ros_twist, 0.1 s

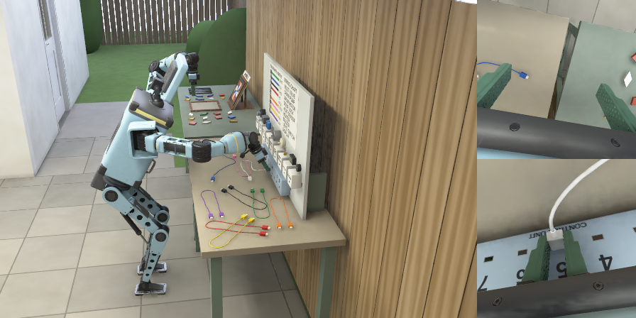R 709 -278 60, 48 1 -88, -3 100 0, 19. L 336 328 338, 0 0 -100, 0 100 0, 110. Base. Camera 254 -2586 1160, 12 91 -41, 99 -13 0

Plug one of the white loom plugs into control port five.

right_twist: {linear: {x: 0.000, y: 0.000, z: 0.000}, angular: {x: 0.00, y: 0.00, z: 0.00}}
right_gripper: {position: 0.030}
left_twist: {linear: {x: 0.000, y: 0.000, z: 0.000}, angular: {x: 0.00, y: 0.00, z: 0.00}}
left_gripper: {position: 0.110}
cmd_vel: {linear: {x: 0.000, y: 0.000}, angular: {z: 0.00}}
